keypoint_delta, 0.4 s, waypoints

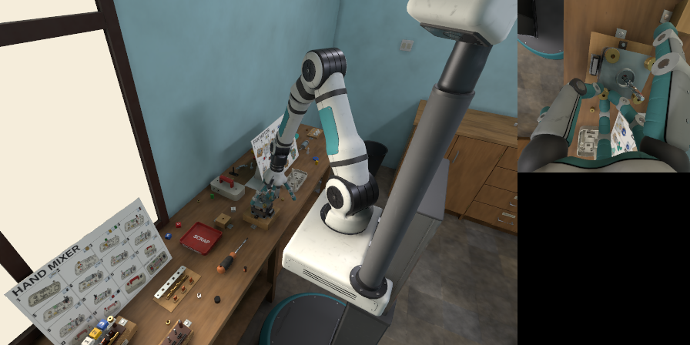R 70 838 934, -11 99 -8, -30 4 95, 11, tips 0 -14 146, 99 -32 140, 9 10 146, -7 12 146, -99 -32 140. Base. Camera 958, 1 60 80, 100 -2 0

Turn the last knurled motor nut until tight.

R505500492478499505508499523t500533473i490503506m479476475r515473477l505501502 B500500500
